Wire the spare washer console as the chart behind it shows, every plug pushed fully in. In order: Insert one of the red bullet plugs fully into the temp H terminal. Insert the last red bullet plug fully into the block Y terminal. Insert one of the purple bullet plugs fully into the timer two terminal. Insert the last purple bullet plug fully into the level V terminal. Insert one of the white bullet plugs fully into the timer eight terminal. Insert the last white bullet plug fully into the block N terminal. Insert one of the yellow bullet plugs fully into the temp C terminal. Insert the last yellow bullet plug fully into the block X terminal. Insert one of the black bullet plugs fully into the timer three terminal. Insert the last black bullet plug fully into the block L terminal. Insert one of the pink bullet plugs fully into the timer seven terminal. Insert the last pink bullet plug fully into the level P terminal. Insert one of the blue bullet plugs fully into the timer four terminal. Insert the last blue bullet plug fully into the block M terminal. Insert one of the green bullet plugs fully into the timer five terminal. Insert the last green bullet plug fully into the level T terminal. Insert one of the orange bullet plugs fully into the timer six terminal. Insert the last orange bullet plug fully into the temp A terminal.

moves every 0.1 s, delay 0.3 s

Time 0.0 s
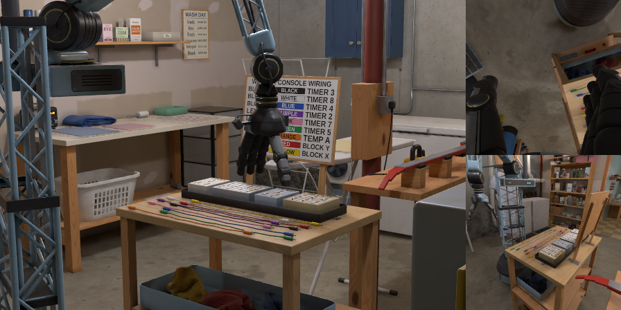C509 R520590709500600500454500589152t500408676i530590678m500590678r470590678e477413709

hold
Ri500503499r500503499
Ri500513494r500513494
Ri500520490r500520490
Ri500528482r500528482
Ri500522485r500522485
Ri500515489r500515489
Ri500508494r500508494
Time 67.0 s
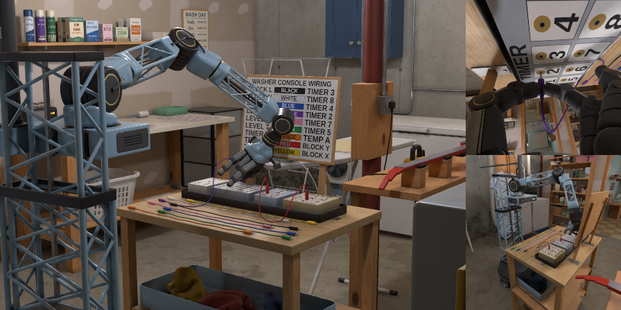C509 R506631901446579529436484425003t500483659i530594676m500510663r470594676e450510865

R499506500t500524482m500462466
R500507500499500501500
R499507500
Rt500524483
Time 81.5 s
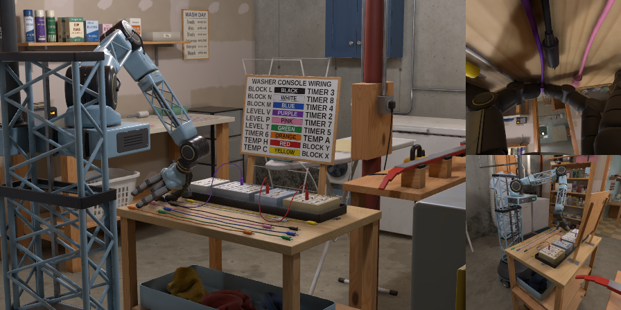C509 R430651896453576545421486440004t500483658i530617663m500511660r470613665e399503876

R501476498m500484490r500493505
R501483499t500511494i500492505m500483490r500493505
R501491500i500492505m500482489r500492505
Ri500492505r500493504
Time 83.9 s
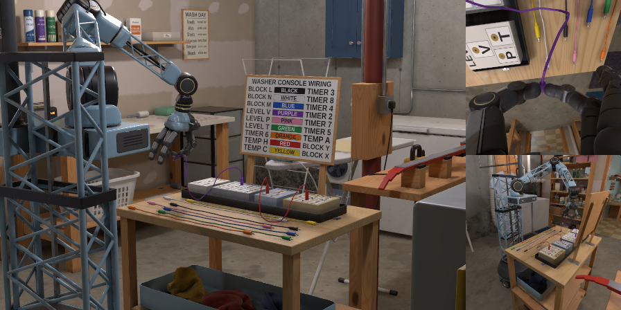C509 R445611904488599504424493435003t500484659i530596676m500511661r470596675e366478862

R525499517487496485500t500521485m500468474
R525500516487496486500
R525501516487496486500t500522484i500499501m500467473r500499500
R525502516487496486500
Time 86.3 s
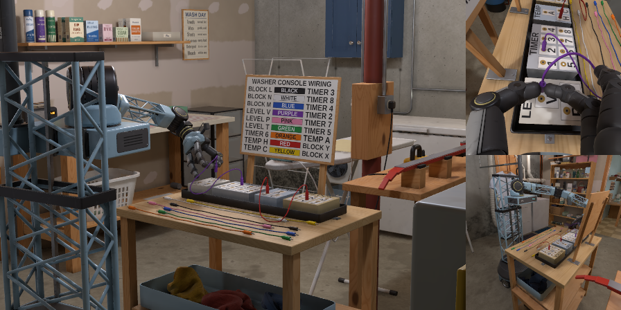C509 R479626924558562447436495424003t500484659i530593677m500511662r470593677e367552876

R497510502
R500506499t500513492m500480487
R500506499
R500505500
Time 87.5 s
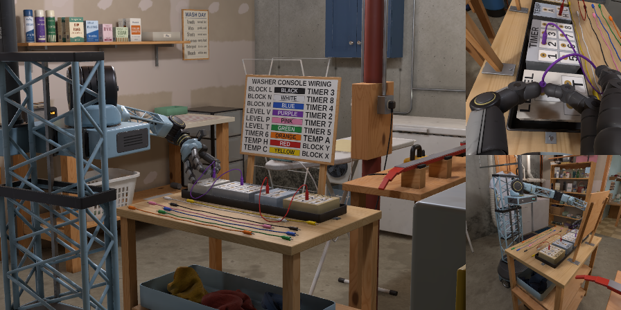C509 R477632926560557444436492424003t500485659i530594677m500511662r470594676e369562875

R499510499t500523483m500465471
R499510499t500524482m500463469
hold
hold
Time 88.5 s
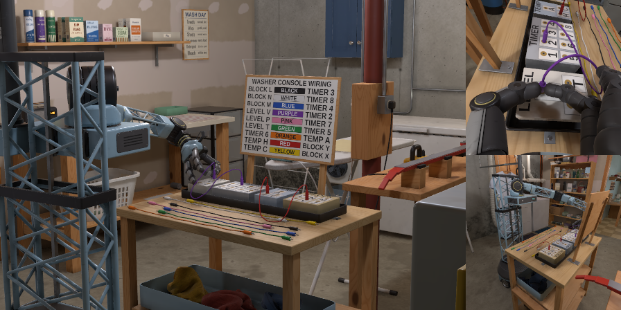C509 R477633926559557442436489424003t500485659i530598675m500511662r470598675e372563875

R505488494t500498500i500508493m500503501
R505490493501501501500t500503500m500498500
R504494495t500506500m500495500
R502498499m500495500
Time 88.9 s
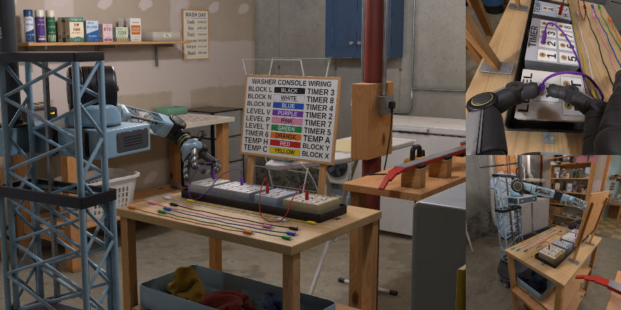C509 R477631925558558443436490424013t500481658i530620661m500517660r470623658e369561875

R501501500t500505500m500495500
Rt500504500m500495500
R500501500m500495500
R500501500t500504500m500495500
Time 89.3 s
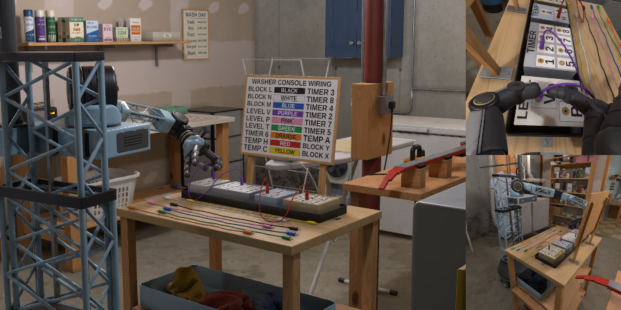C509 R479629923557559443436490424007t500484658i530624657m500514660r470625657e368559875

R500502500t500504500m500495500
R500503499t500500499m500499499
R500505499t500508494i500497503m500485491r500497503
R500507499t500516488i500493506m500473481r500495505
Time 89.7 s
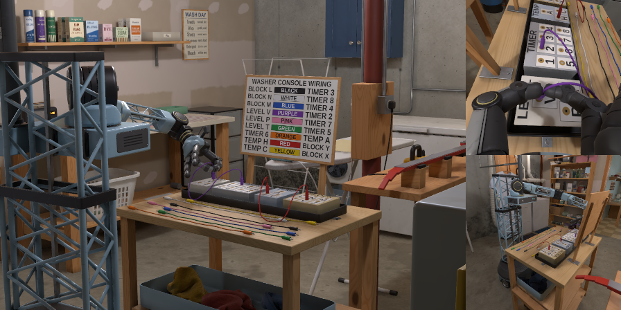C509 R479629923557559443436490424000t500487658i530624657m500511661r470625657e369559875

R500508500t500522484m500466473r500493506
R500509500t500520486i500492506m500468475r500492506
R499511500t500519488i500492506m500470477r500492506
R499513500i500492506m500471479r500492506
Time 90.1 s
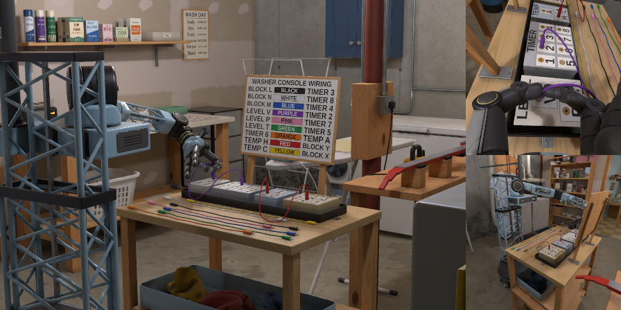C509 R479630923557559443435490424000t500489656i530622659m500508658r470623658e369559875

R498515500i500492505r500492505
R498516500i500492505r500492505
R498516500i500492505r500492505
R498516500499499500500i500492505r500492505
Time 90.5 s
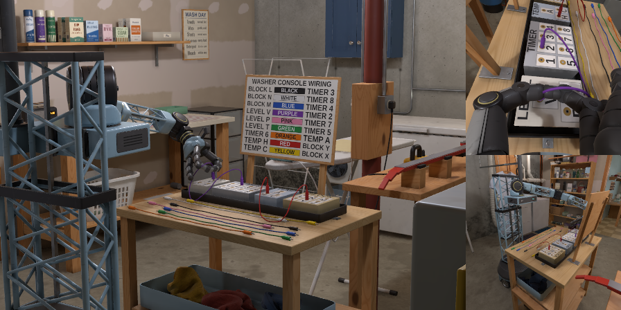C509 R479630923557559444435491424000t500491654i530613667m500506656r470614666e369559875

Ri500493504r500492505
R498516500r500493504
hold
hold
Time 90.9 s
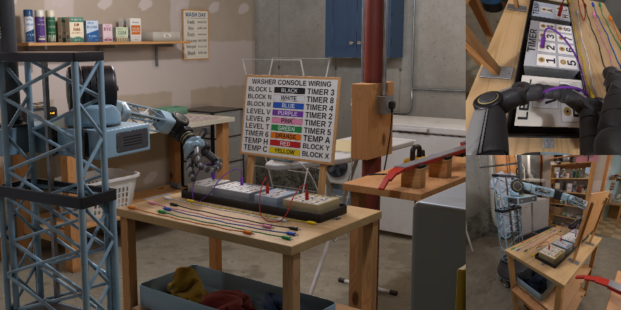C509 R479630923557560444436491424000t500491654i530603673m500506656r470604672e369559875

Ri500498501
R498516500
R499516499
hold
R500516499
R500516498
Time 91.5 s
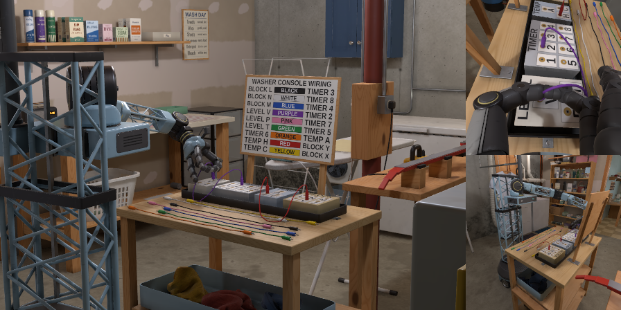C509 R479630923557560445436491424000t500491654i530598675m500506656r470598676e369559875

R501516498
hold
hold
hold
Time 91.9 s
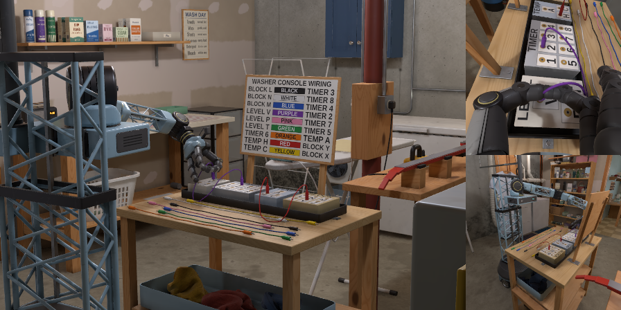C509 R479630923557560445436491424000t500491654i530597676m500506656r470598676e369559875

hold
R501515499
hold
R502515498
hold
R498507501i500499500m500471478
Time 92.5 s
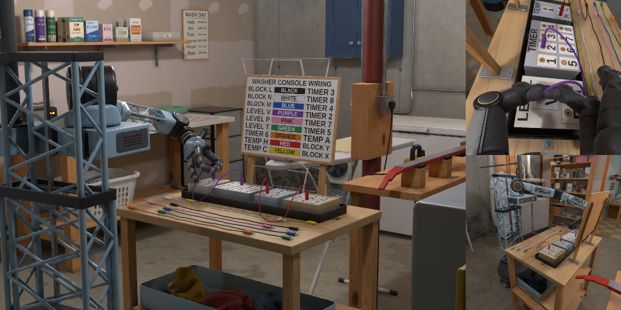C509 R480630923557560445436491424000t500491654i530597676m500506656r470598676e369559875

Rt500519487m500471477
R496504502i500499500
Ri500498500
Rm500470476
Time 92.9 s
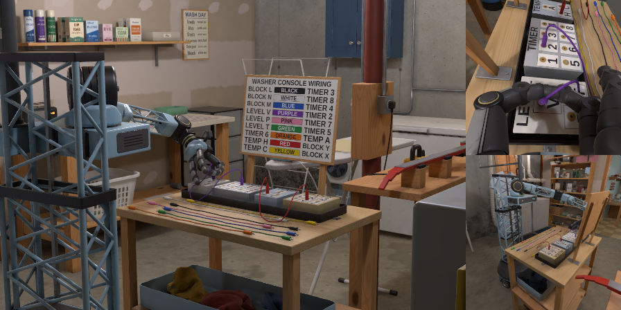C509 R481633922557560444436490424000t500491656i530597676m500505658r470598675e370561875

hold
R497503501t500517488i500503499m500473479r500501499
R498501500t500506495i500515493m500488490r500506497
R499499500t500492500i500519490m500507499r500515491
R499499500t500487501i500521487m500514501r500516490
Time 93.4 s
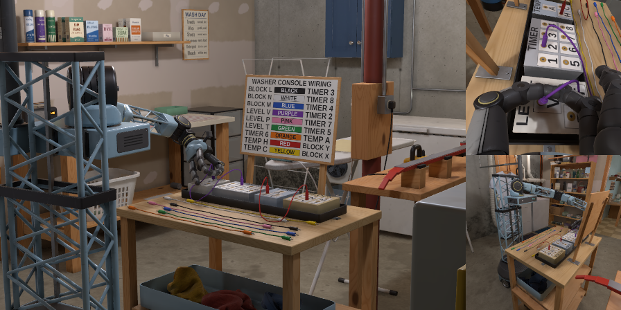C509 R481633922557560444436489424000t500491656i530594676m500506659r470598675e370561875

R500498500i500516489r500516489
R500498499i500513490m500511502r500514489
R501496499m500504501r500510492
R500494500
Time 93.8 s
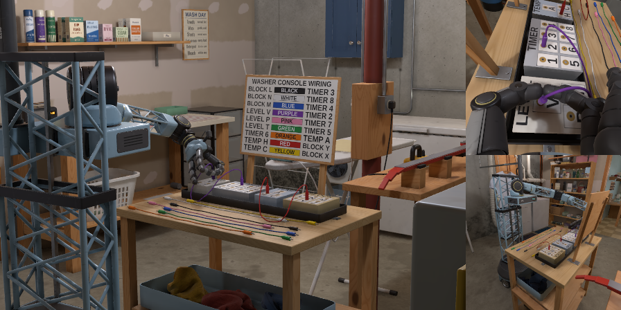C509 R481633922557560444436490424003t500485656i530612667m500511658r470610668e370561875

R497491501r500504497
R494491501r500502498
R492492503
R493495504
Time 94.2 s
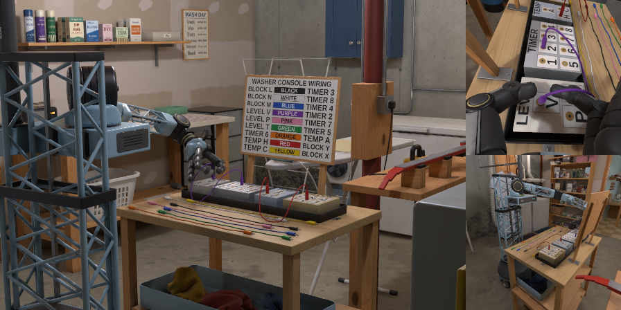C509 R481631922558559444436490424020t500478657i530624657m500521660r470623659e369560875

R495498504
R498500502
hold
hold
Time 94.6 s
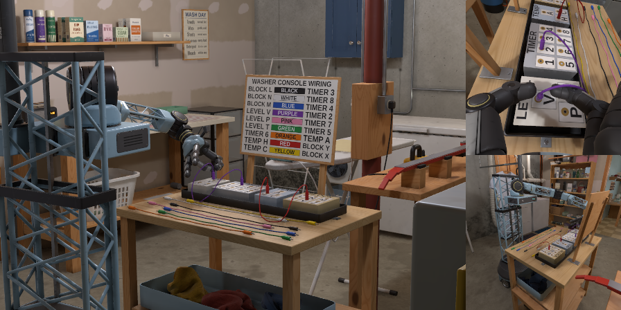C509 R478628923558559444436490424020t500477658i530625657m500521660r470625657e367558875

R500502500t500502500m500498500
R500503501t500505500m500495500
R500504500m500495500
R500503500t500504500m500495500
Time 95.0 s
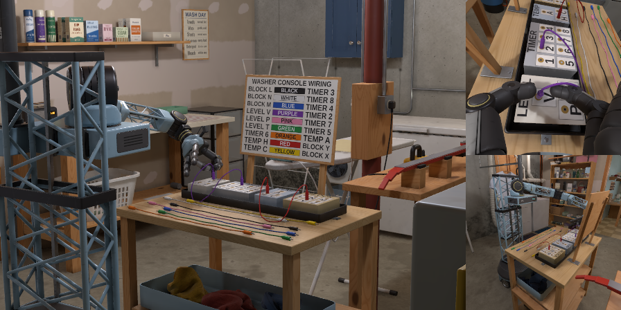C509 R478628924558559444436490424020t500477658i530625657m500521660r470625657e367558875

R500502500t500503500m500495500
R500501500t500503500m500495500
R501501499t500503500m500495500
Rt500504500m500495500
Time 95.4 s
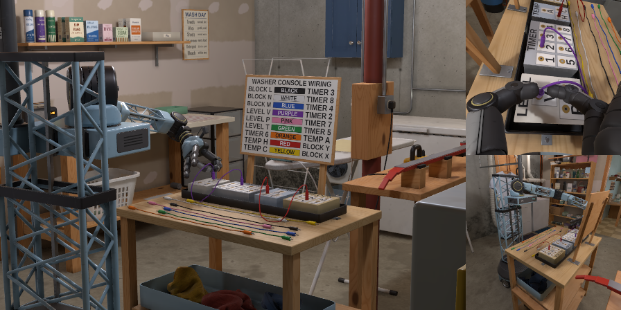C509 R478629924558559444436490424010t500481658i530625657m500515660r470625657e368559875

Rt500499500m500498500
Rt500506497i500498502m500491495r500497502
R501501500t500513492i500495504m500480487r500493506
R501501499t500520487i500492506m500471478r500493506
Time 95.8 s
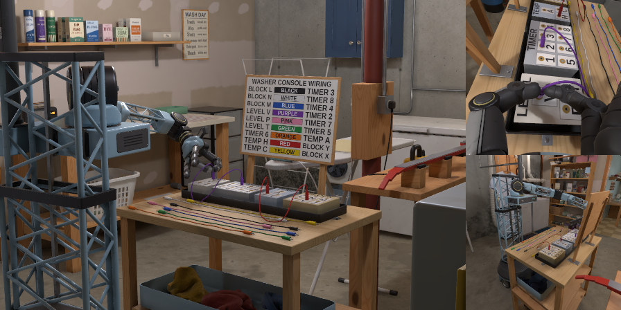C509 R478630924558559444436490424003t500484658i530625657m500510661r470625657e368559875

R501502499t500522485i500492506m500470476r500492506
R500502499t500522485i500492506m500470476r500492506
R499503500t500521486i500492506r500492506
R499504500i500492505m500471478r500492505
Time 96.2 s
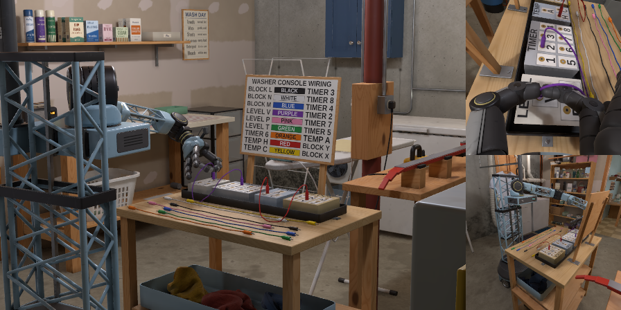C509 R478630923558559444436490424000t500486657i530618662m500506658r470619662e368559875

Ri500492505r500492505
Ri500492505r500492505
Ri500492505r500492505
Ri500492505r500492504
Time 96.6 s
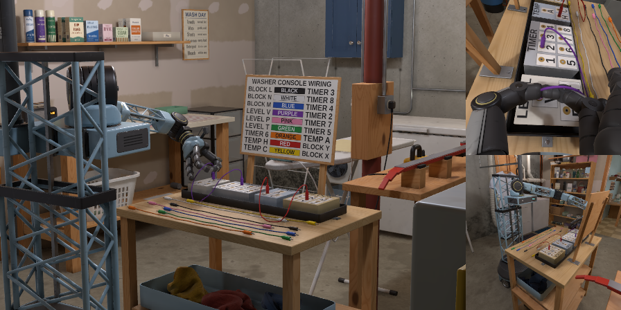C509 R478630923558559444436490424000t500488656i530609669m500505657r470609669e368559875

Ri500493504
hold
Ri500498501r500496501
R500504499
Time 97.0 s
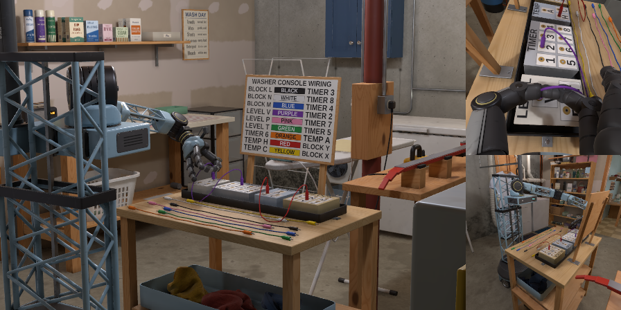C509 R478630923558559444436490424000t500488656i530601673m500505657r470601674e368559875

hold
R501504498
R502504498
R502504498
hold
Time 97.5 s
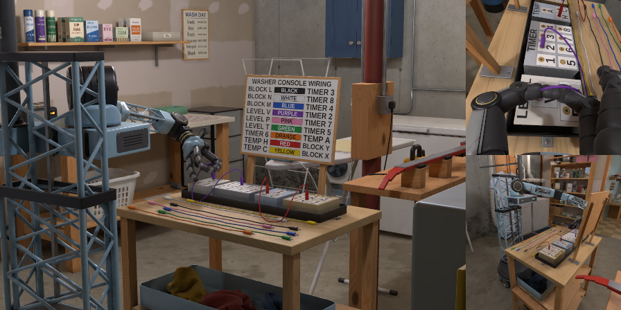C509 R478630923558559444436490424000t500488656i530597676m500505657r470594676e368559875

hold
hold
R501505498
R501507498
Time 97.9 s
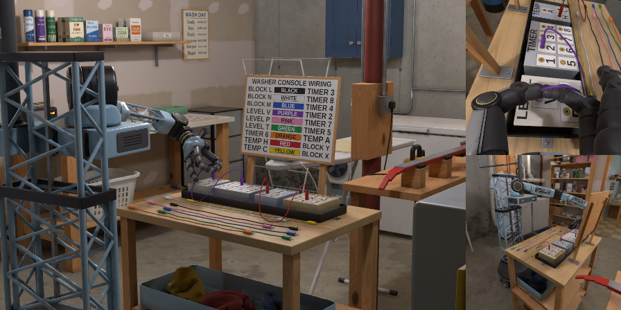C509 R479630923558560444436490424000t500488656i530597676m500505657r470594676e368559875

R501508498
R501509499
R500510499
R500509499
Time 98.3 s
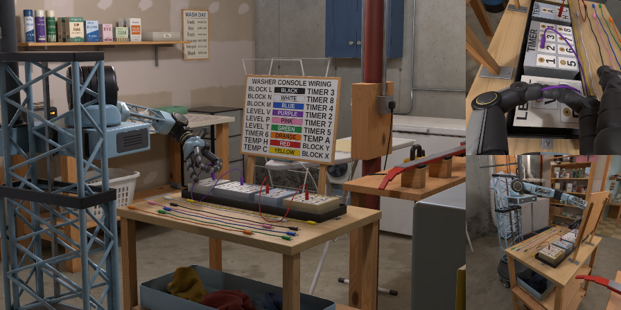C509 R479630923558559444436491424000t500488656i530597676m500505657r470594676e368559875

R499510499
R499512499
hold
hold
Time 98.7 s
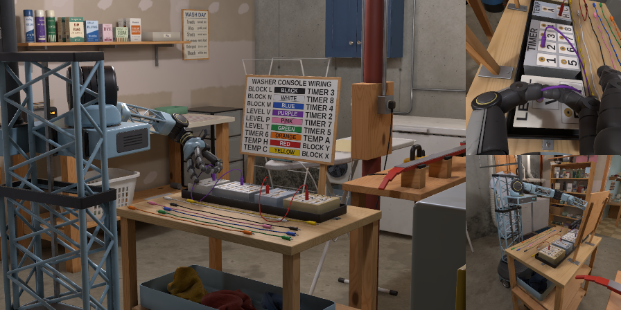C509 R479631923558560444436491424000t500488655i530597676m500505656r470594676e369560875

R498508500
R498505500t500519488m500471479r500501500
R499503499t500512492i500507496m500480487r500508497
R499501499t500499499i500519488m500499498r500519490
R499499499t500490502i500519488m500514503r500523486
R499498500t500489502i500516489m500516503r500519487
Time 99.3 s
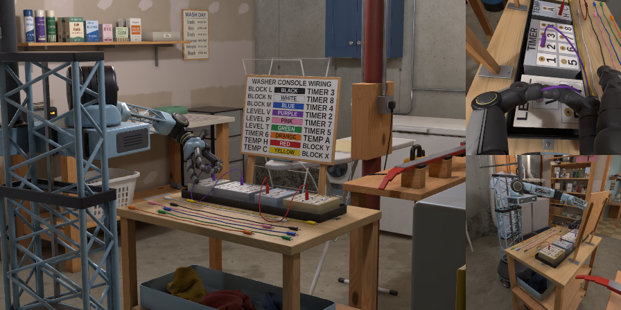C509 R479631923558560444436491424000t500489656i530597676m500505656r470594676e369560875

R497493503t500490502i500513490m500516503r500514489
R494491506t500495501m500508502
R491489508m500502500r500505496
R490489508t500501500i500502498
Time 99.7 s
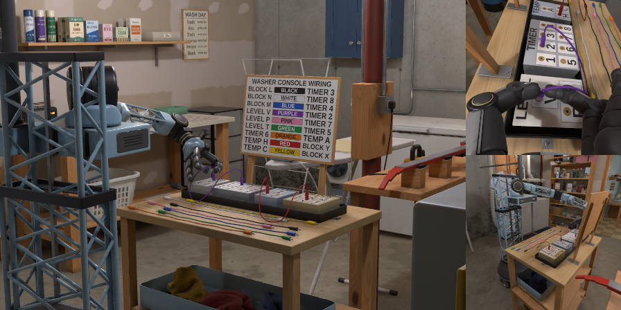C509 R479631923558559444436490424010t500481657i530616664m500515659r470616664e368560875

R490488508t500501500m500498500
R490488507
R491488505
R490487503500501500500
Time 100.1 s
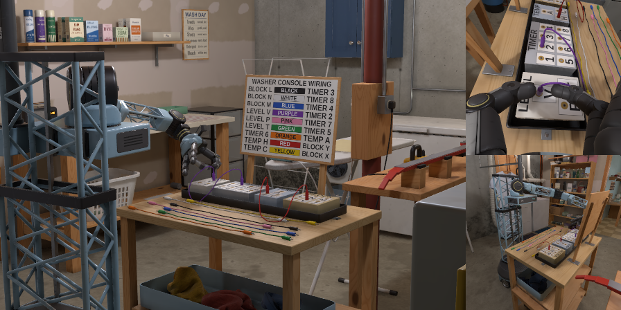C509 R476627926558559444436490424022t500476658i530624657m500522660r470625657e367558875

R491487501503504501500
R492486500507507502500
R492486498510510502500
R491486496512512503500
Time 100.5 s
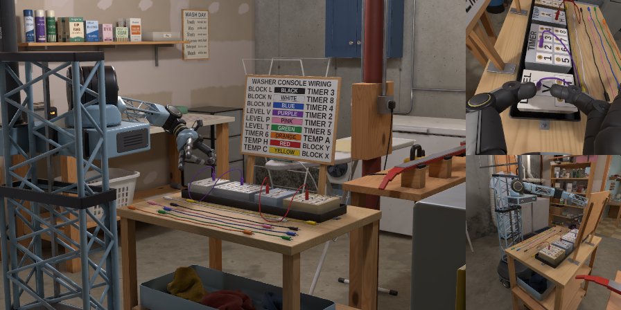C509 R472622928558559444436490424020t500477658i530625657m500521660r470625657e366555875

R488489495513513503500
R487491494514514503500
R485495493514514503500
R486497493514514504500
